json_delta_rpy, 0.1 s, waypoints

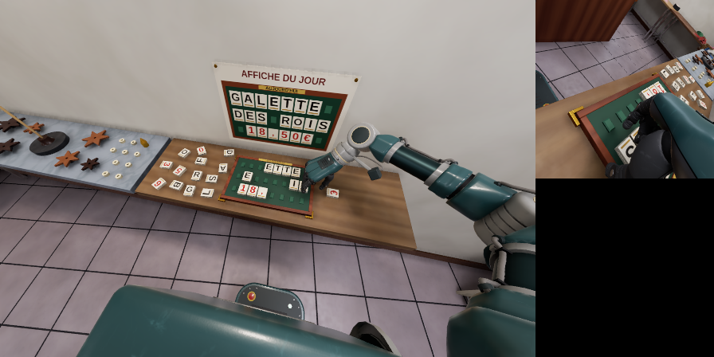R 467 -74 940, -3 4 -100, -45 89 5, 32, tips 15 14 125, 15 79 125, 6 43 74, -10 40 66, -22 39 60. Base. Camera 124 11 1466, 55 12 -82, 21 -98 0

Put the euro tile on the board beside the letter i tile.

{"arm": {"position": {"x": 23.1, "y": -63.4, "z": -13.7}, "rotation": {"roll": -2.2, "pitch": -1.1, "yaw": -23.0}, "grip": 0.34, "thumb": {"thumb_x": -0.8, "thumb_y": -0.3, "thumb_z": -0.4}, "index": {"index_x": 0.0, "index_y": 0.2, "index_z": 0.0}, "middle": {"middle_x": 0.0, "middle_y": 0.1, "middle_z": -0.5}, "ring": {"ring_x": -0.1, "ring_y": -0.6, "ring_z": -1.4}, "little": {"little_x": 0.6, "little_y": 0.2, "little_z": -1.7}}, "base": {"forward": 0.0, "left": 0.1, "turn_left": 0.0}}
